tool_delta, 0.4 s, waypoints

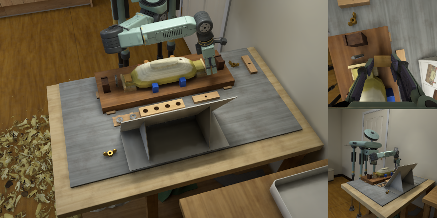R 219 990 1056, 24 97 1, 9 -1 -100, 43. Base. Camera 1120, 1 78 63, 100 -1 0

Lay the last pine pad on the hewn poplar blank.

R462439495506500480494
